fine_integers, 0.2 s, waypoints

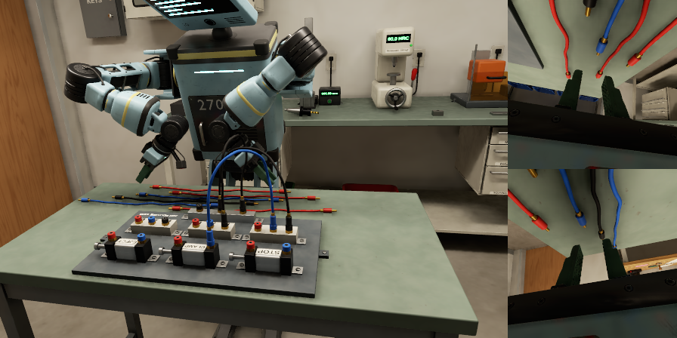R 340 -218 78, 0 -64 -77, 100 0 0, 30. L 334 198 77, -1 64 -77, -100 -2 0, 30. Base. Camera 1329 388 478, -91 -22 -34, -21 98 -6
34039,-21849,7819,18170,18232,-6622,3007,33384,19784,7713,-18368,18036,6657,3003,0,0,0

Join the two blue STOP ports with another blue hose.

32887,-23127,6419,17617,17666,-7280,3007,32755,19851,6113,-17598,17712,7242,3003,-1,-42,-3
